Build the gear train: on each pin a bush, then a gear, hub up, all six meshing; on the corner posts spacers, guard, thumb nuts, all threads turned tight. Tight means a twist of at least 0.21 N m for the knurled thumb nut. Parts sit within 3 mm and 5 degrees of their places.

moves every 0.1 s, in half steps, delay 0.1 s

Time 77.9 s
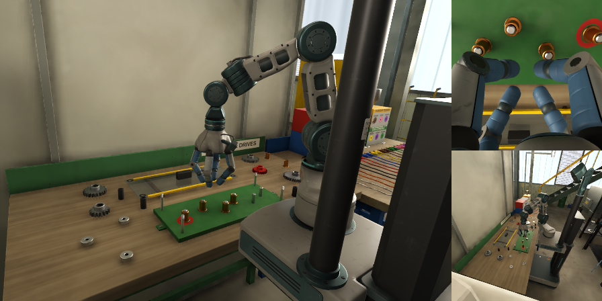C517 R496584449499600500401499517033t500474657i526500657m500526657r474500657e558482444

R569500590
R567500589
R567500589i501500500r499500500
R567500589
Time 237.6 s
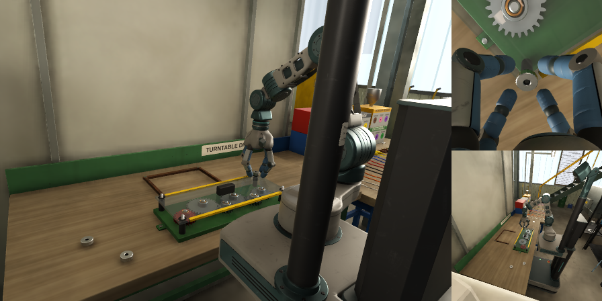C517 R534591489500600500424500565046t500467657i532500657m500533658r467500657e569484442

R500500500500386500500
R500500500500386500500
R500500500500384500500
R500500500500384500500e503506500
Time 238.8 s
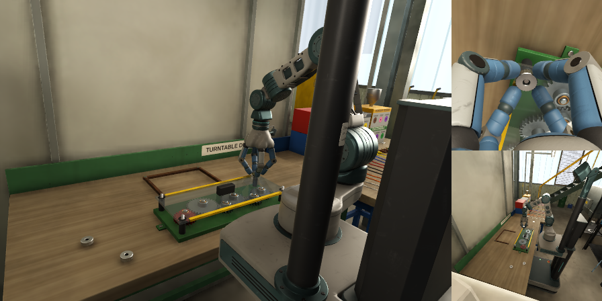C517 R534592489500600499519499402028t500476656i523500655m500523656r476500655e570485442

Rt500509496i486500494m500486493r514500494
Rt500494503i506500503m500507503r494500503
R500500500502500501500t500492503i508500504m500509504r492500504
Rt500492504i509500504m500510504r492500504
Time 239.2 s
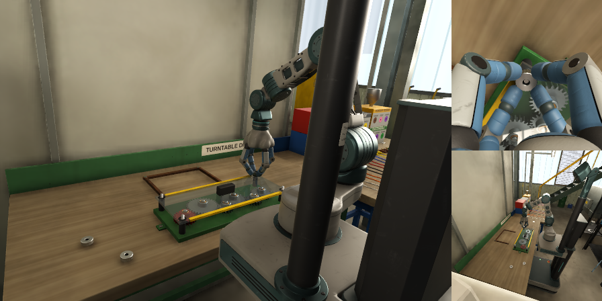C517 R534591489500600499539499408026t500477656i522500655m500522655r477500656e570485442

R500500500500500500500t500497501i505500502m500505502r496500502
Rt500505500i495500500m500495500r506500500
R499500502500502500500t500507499
R499502502500504500500t500507499i493500499r508500499
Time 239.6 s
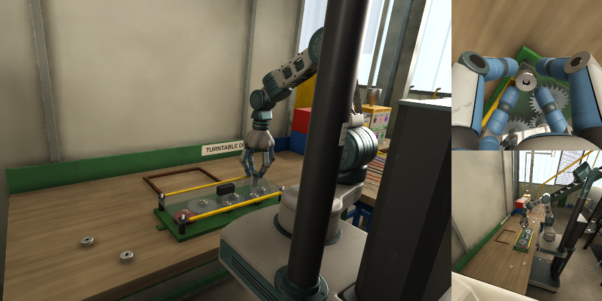C517 R534591489500600500539500408034t500474658i526500658m500526658r474500658e570485442

R500502500500504500500t500506500i494500500m500494500r507500500
R500500500500528500500t500505500i495500500m500495500r502500499
R500500500500570500500t500502499i496500498m500496498r505500498e505504496
R500502500500602500500t500507496i488500494m500488494r514500493
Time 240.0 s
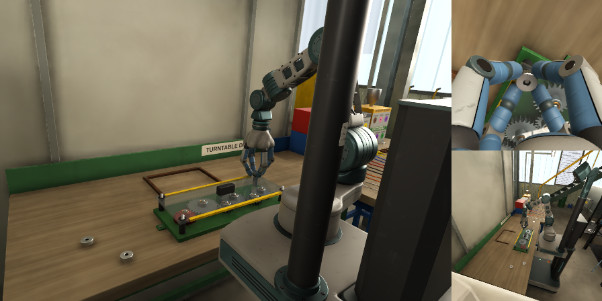C517 R534592489500600500525500403024t500479658i522500659m500522659r478500659e570485442

R501502498500614500500t500512492i479500488m500479488r522500488
R500500500500616500500t500514492i477500487m500478487r524500486
R500498500500616500500i478500488m500478488r523500487
R500498500500616500500
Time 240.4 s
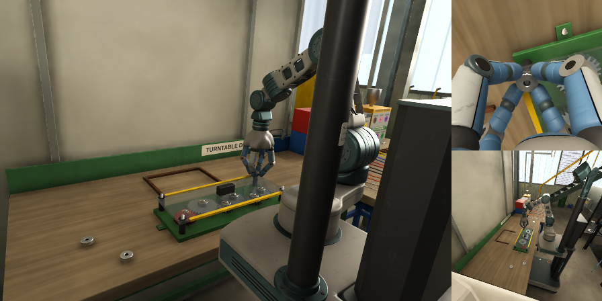C517 R534592489500600500448500415021t500480656i520500657m500520657r480500657e570485442

R500498500500616500500
R500498500500616500500
R500498500500614500500
R500498500500614500500e504506498
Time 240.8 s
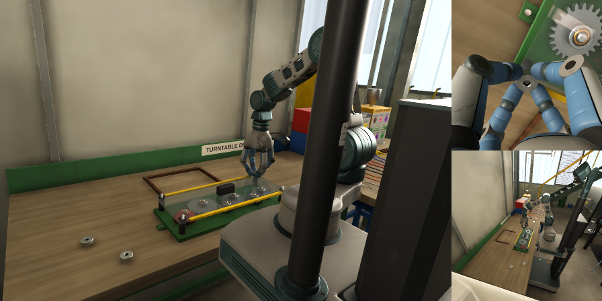C517 R534592489500600500402500481021t500480656i520500657m500520657r480500657e570484442

R500498500500616500500
R500498500500616500500
R499498502500616500500
R500498500500616500500
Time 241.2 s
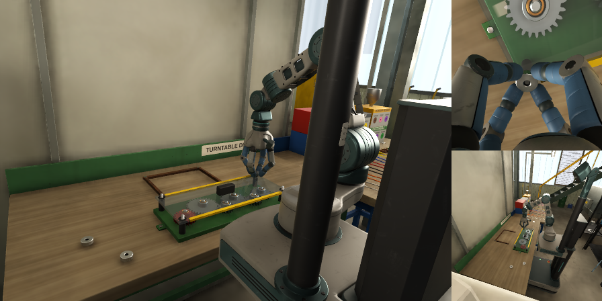C517 R534592489500600500419500559021t500480656i520500657m500520657r480500657e570485442

R500498500500616500500
R499498502500614500500
R502498501500614500500
R502498501502616501500
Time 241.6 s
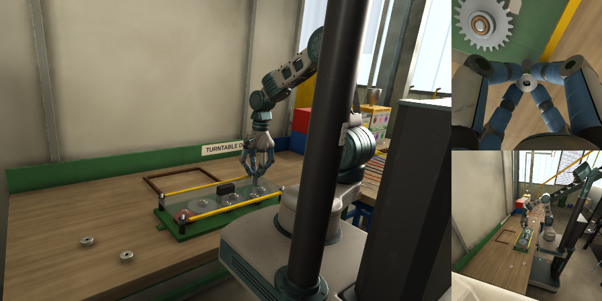C517 R534592489500600500488500599021t500480656i520500657m500520657r480500657e569484442

R502498501500616500500
R502498501500616500500
R502498501500616500500
R502498501502616501500e504502498
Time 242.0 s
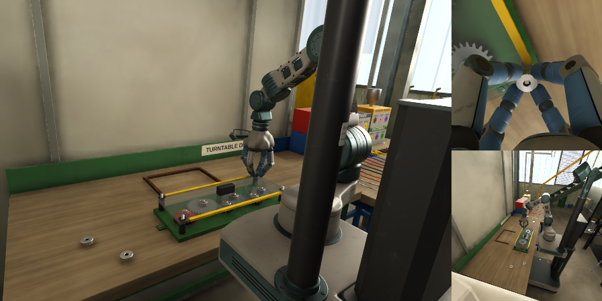C517 R534592489500600500565500576021t500480656i520500657m500520657r480500657e569484442

R502498501500616500500
R502498501500616500500
R502498501500616500500
R502498501502614501500
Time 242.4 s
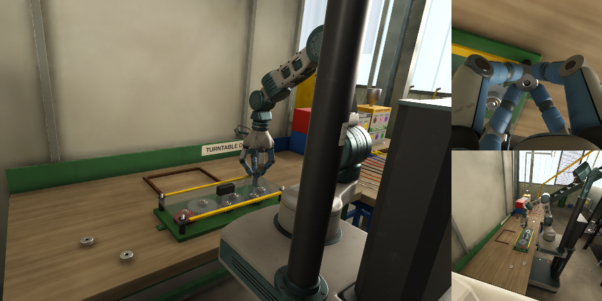C517 R534592489500600500600500504021t500480656i520500657m500520657r480500657e568484443

R502498501502614501500
R502498501500590500500t500507497i489500495m500489495r512500495
R502498501500546500500t500501500i499500500m500501500r499500500
Rt500498500i502500500m500502500r498500500
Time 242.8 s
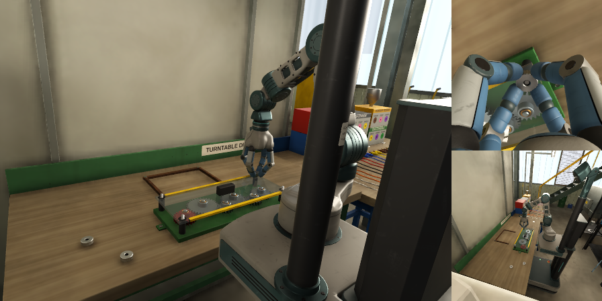C517 R534592489500600500579500439022t500480657i520500657m500521657r480500657e568483443

R500496500501498498500t500496500i504500500m500504500r496500500
R500496500501472498500t500489499i511500499m500510499r489500499
R500498500500430500500t500488500i511500500m500510500r488500499
R501500498500398500500t500492501i508500500r492500500
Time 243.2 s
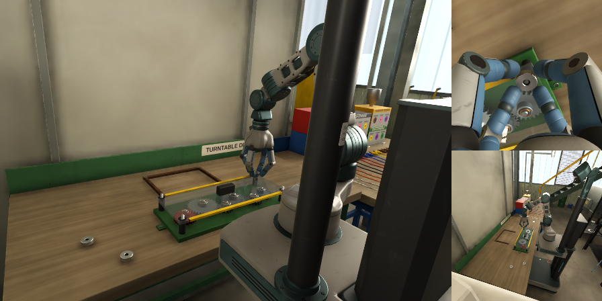C517 R534591489500600500586500449036t500472656i527500657m500527657r473500657e568483442

R500500500500386500500r497500500e508506499
R498498499500386500500m500501500
R501498498500386500500t500501500
R500500500500386500500
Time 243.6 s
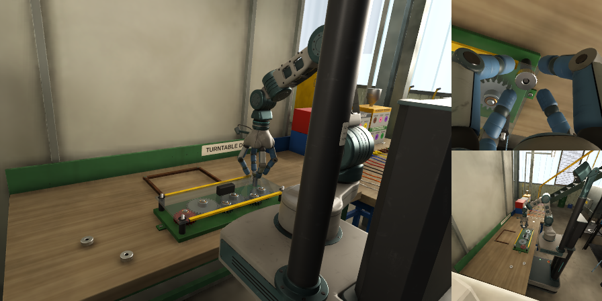C517 R535591489500600500597500526047t500467658i532500657m500533657r467500657e569484442

R500502500500388500500
R500500500500388500500
R500500500500386500500
R500500500500386500500
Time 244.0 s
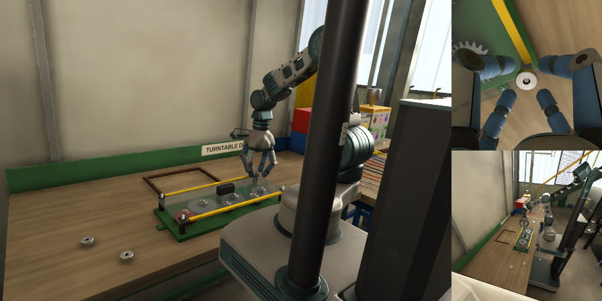C517 R534591489500600500548500588046t500468657i532500657m500532657r467500657e569484442

R500500500498386499500
R500500500500386497500
R499500502500386500500
R498500499500388500500e505506496
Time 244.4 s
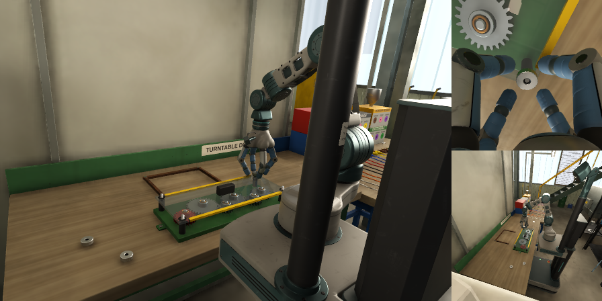C517 R534591489500600500469500595046t500468657i532500657m500532657r467500657e569484442

R500500500500388500500
R500500500500386500500
R499498502500386500500
R500498500500386500500
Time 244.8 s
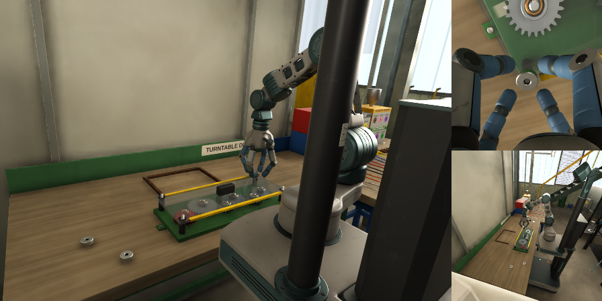C517 R534591489500600500410500543046t500468657i532500657m500532657r467500657e570485442

R501500498500388500500
R500500500500388500500t500505500i495500500m500495500r505500500
R500500500500386500500
R500500500500386500500i495500500
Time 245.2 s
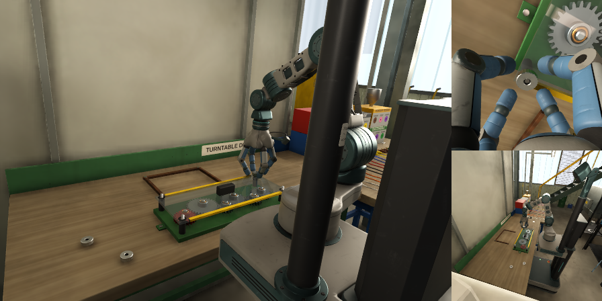C517 R534591489500600500407500464042t500470657i531500657m500531657r469500657e570485442

R500500500500386500500t500502499i497500499m500497499r503500499
R500500500502388501500t500507497i490500496m500490496r510500496
R500500500502388501500t500503499i496500499m500497499r504500499
R500500500501410498500t500505498i491500497m500492497r508500497
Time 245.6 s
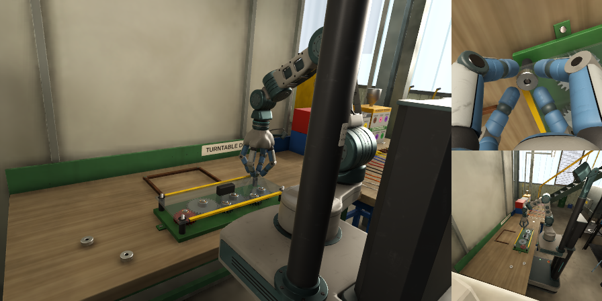C517 R534591489500600500462500408029t500476656i524500656m500524656r475500656e570484442

R500500500501452498500t500507497i488500495m500489495r511500495
Rt500496502i505500502m500504502r496500502
Ri507500503m500507503r493500503
Rt500493503i509500503m500508504r492500504
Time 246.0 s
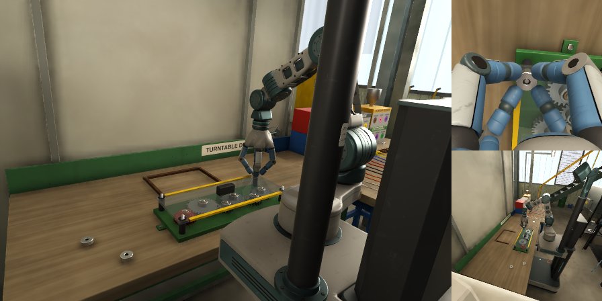C517 R534591489500600500492500400026t500477656i522500656m500522655r477500655e570484442

Rt500502501i499500502m500500502r500500502
R500502500500502500500t500505500i496500500m500496500r504500500
R500506500499504502500i494500500m500494500r506500500
R500504500499504502500t500505500i493500500m500494500r506500500
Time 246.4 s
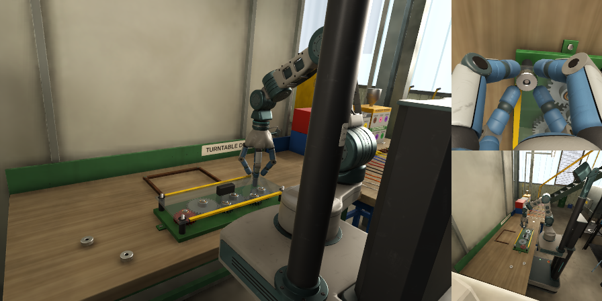C517 R534592489500600500491500400029t500477658i524500658m500524658r475500658e570484442

R500502500500512500500t500505500i494500500m500495500r505500500
R500502500500546500500t500505500i499500499m500499499r501500499e503506500
R500502500498586499500t500505497i490500495m500491495r509500495
R498502499500606500500t500509495i479500489m500481491r518500491
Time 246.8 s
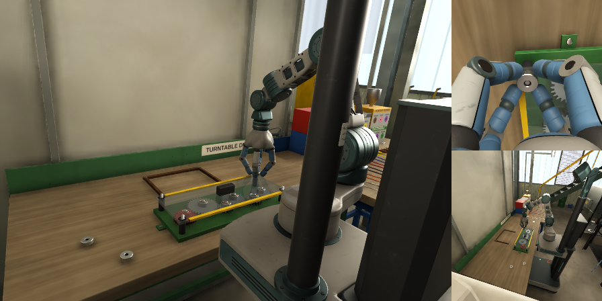C517 R535592489500600500470500405024t500481658i525500660m500524658r477500658e570485442

R493502495500612500500t500512492i471500485m500473486r525500487
R487504491499614502500
R490504493498616499500i481500489m500472486
R490502498500612500500m500474487
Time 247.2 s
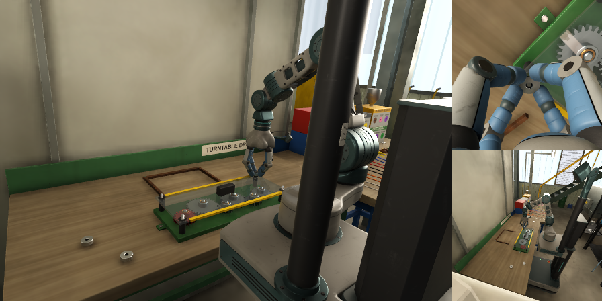C517 R536592489500600500411500455021t500486654i518500657m500526659r480500657e570485442

R488502499500612500500
R489502502500612500500e499504502
R490502503500610500500
R489502505502612501500
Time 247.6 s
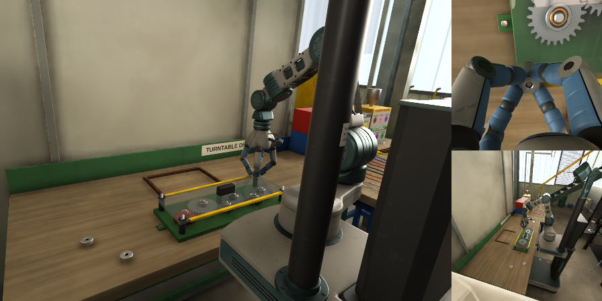C517 R536592488501600499405501531020t500486654i518500657m500525659r480500657e570484442

R490502508502612501500
R491502509502612501500i481499490m499474487r522499488
R493502510502612501500i481498490m499474487r522499488
R495502511502612501500i481498490m499474487r522498488
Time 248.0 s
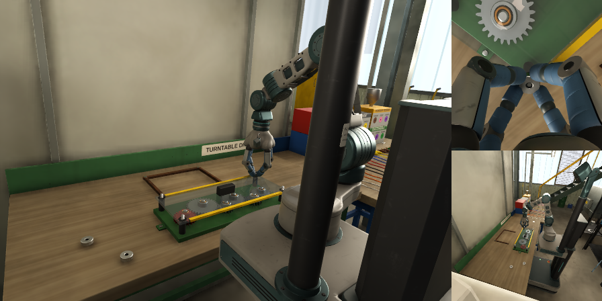C517 R535592487500600499455501589021t500486654i518500657m500525659r480500657e569484442

R499502512502614501500i481498490m499474487r522498488
R501502513503614500500i481498490m499474487r522498488
R504502512501606498500i481498490m499474487r522498488e500504503
R505502511500570500500i481497489m499474487r522498487
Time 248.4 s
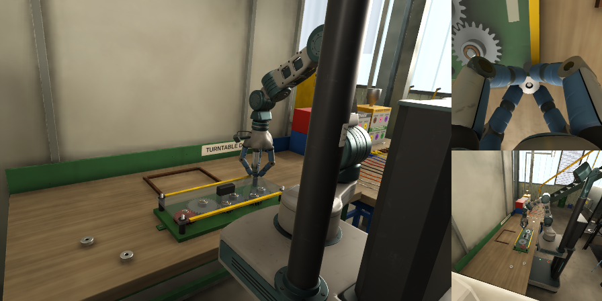C517 R534592488500600499531501595021t500486654i518500657m500525659r480500657e569484442

R508502510502530501500i482497490m498474487r523497487
Ri481497490m498474487r523497487
Ri482497490m498474487r523497487
Ri482497490m498474487r523497487
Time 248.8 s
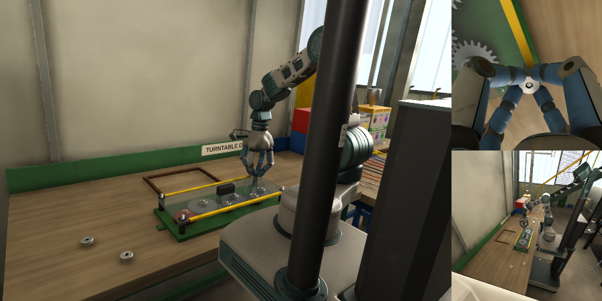C517 R533592488500600499550501587021t500486654i518500657m500525659r480500657e569484442

R508502510501528498500t500514492i473497483m498465480r531497480
R508502510501572498500t500516491i470497481m498463478r534497478
R508502510501604498500i470497480m498462477r534497477
R509502509501616498500i470497481m498462478r534497477
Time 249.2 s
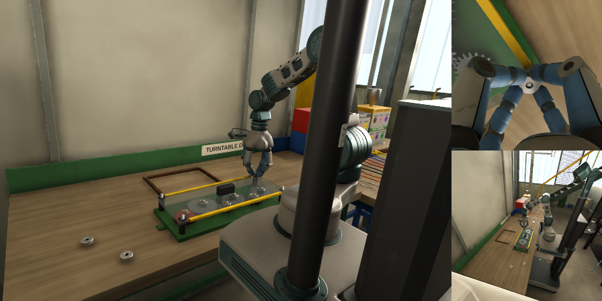C517 R533592488500600499573501568020t500487653i518500657m500525659r480500657e569484442

R510502507501620498500i470496481m498462478r535497477
R512502504500620500500i471496481m498462477r534497477
R513504502498596499500i471496481m498462477r535496477
R510506497498552499500t499512493i472496482m498463477r537497475
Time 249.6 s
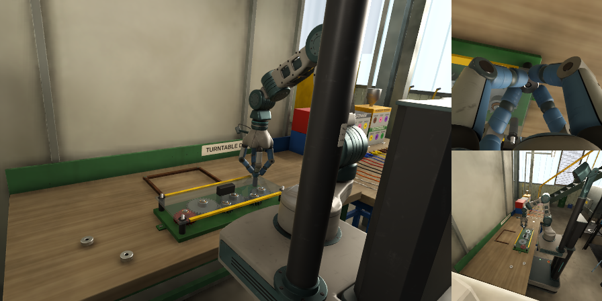C517 R533591489499600500600501496016t500489652i516500656m500524659r478500658e568483442

Ri472500482m500463477r534500478
Rt500512493i475500484m500472483r526500483
R506514499498504499500t500513492i474500482m500472482r527500482
hold
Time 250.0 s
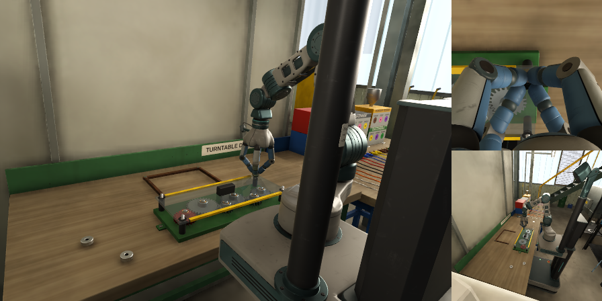C517 R534590489500600500598501483009t500488653i513500654m500516655r485500655e568483442

hold
R506514499498500499500
Rt500505496i483500489m500481489r518500489
R506512499498498499500t500491502i503500499m500500499r499500499
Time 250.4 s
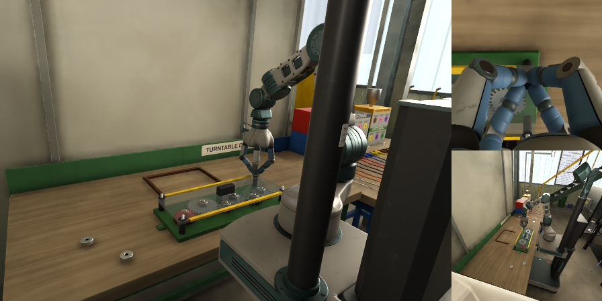C517 R534590489500600500599500483009t500488653i514500654m500516655r485500655e568483442

R506512499500492500500t500481505i517500503m500515503r485500503
R504510498500458500500t500478505i520500503m500518503r481500503
R503506500500424500500i523500505m500521505r478500505
R502504501500402500500t500494501i511500502r484500503e505506503
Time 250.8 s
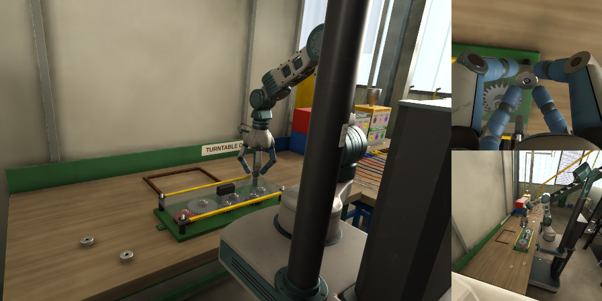C517 R534591489500600500600500503038t500470657i528500656m500527656r473500656e568483442

R500498500500398500500t500504500i498500501m500498501r502500501
R501498498500400500500t500505500i495500500r505500500
R500500500500400500500t500505500i495500500m500493499
R500502500500400500500t500501500i498500499m500497499r502500499
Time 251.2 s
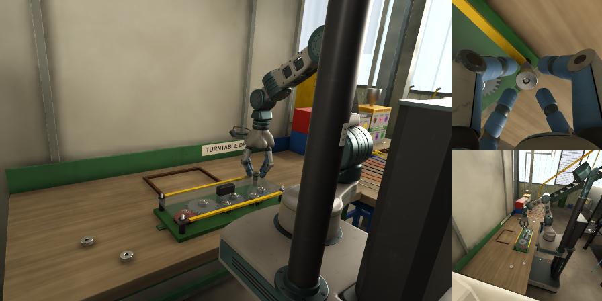C517 R534591489500600500574500568040t500471657i531500658m500530658r469500658e569484442

R500500500500398500500t500506498i490500497m500490496r510500497
R500500500500398500500t500501500i497500500m500498500r503500500
R499500502500406500500t500505498i493500497m500492497r508500497
R500500500498440499500t500498501i503500501m500503501r498500501
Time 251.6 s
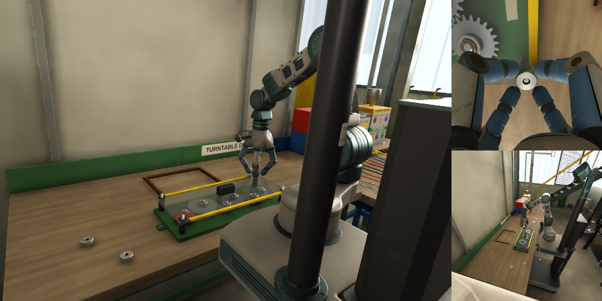C517 R534591489500600500510500599031t500474657i525500656m500524656r475500656e569484442

R500500500498476499500i502500501m500503501
hold
hold
R500502500502502501500t500505501i496500501m500497501r504500501
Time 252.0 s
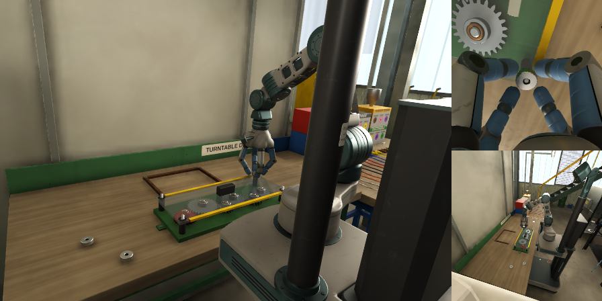C517 R534591489500600499492501600035t500473657i527500657m500526657r474500657e569484442

R500502500502504501500t500505500
R501502498t500505500i495500500m500496500
R501500498500512500500t500506500i494500500m500495500r506500500
R500500500500546500500t500506500i494500500m500494500r506500500
